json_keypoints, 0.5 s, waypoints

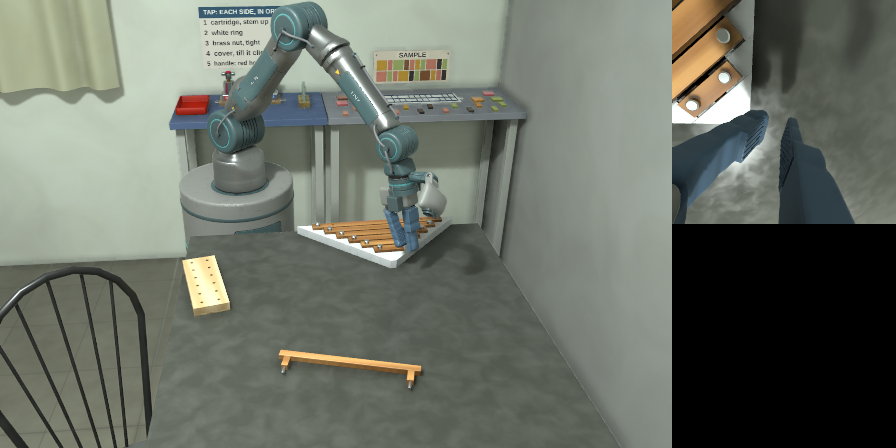R 617 211 825, 23 6 -97, 94 25 24, 19. Base. Camera 1700 -596 1584, -77 43 -46, 48 88 0
{"arm": {"points": [589.2, 203.1, 941.3, 598.1, 205.8, 820.0, 634.9, 215.5, 829.3]}, "base": [0.0, 0.0, 0.000]}

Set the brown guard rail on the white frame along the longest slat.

{"arm": {"points": [711.8, 63.7, 933.0, 727.5, 59.9, 812.5, 763.9, 51.2, 823.9]}, "base": [0.0, -0.1, 0.000]}
